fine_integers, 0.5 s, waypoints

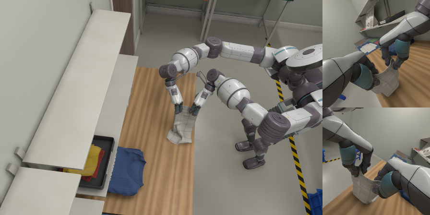R 869 -35 973, -16 15 -98, 7 99 14, 0, tips 21 50 153, 30 67 155, 6 66 153. L 784 -7 974, 24 2 -97, -58 -80 -15, 0, tips 21 -51 153, 30 -67 155, 5 -66 154. Base. Camera 1257 766 2194, -19 -55 -81, -97 23 7
86897,-3472,97312,-868,-29712,-2206,0,2105,4962,15262,2985,6671,15513,625,6582,15324,78445,-690,97435,-28781,9532,-3369,0,2064,-5065,15289,3029,-6732,15500,532,-6558,15382,0,0,0

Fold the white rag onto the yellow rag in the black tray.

85575,-7844,92623,-949,-29716,-2491,0,2430,7248,14341,2879,4853,14772,662,6078,15062,77129,-5048,92731,-28610,9493,-3402,0,2265,-6411,14842,2937,-5728,15156,620,-6221,15245,7,12,-1
